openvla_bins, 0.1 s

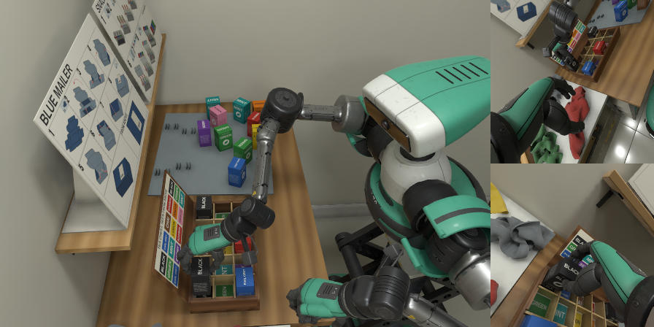R -108 252 1019, -16 73 66, -98 -8 -15, 40, tips 15 20 124, 24 74 125, 6 75 125, -10 43 56, -22 42 51. L 143 298 831, 1 74 68, 85 35 -39, 60, tips 15 -9 125, 24 -84 126, 6 -84 125, -10 -40 66, -21 -39 59. Base. Camera 1026, -1 -74 -68

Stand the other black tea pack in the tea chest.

128 130 130 130 129 127 66 128 128 128 128 128 128 128 128 128 128 128 128 128 128 128 128 128 128 128 128 128 159 128 128 128 128 128 128 128 128 128 128 128 128 128 128 128 128 128 128
